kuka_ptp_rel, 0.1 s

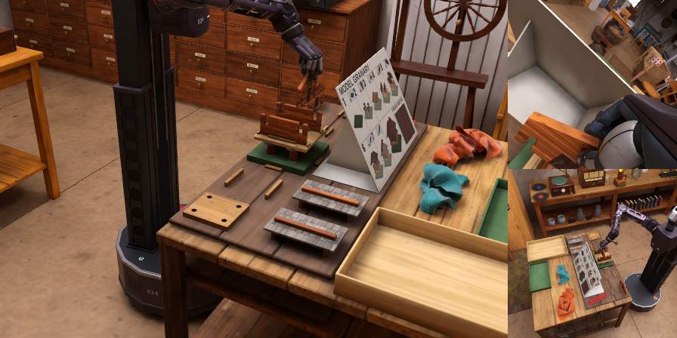R joints 118 54 -125 111 64 -59 76, 534 -225 252, 0 1 -100, 99 -17 -1, 6, tips 12 30 105, 20 48 106, 5 49 105, -8 35 47, -18 35 43. Torso joints 751. Base. Camera 834 -1676 778, -26 83 -49, 95 31 3

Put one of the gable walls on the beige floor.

PTP_REL {A1 -0.68, A2 1.25, A3 0.46, A4 -2.50, A5 1.01, A6 1.28, A7 -3.70}
GRIP(0.0)
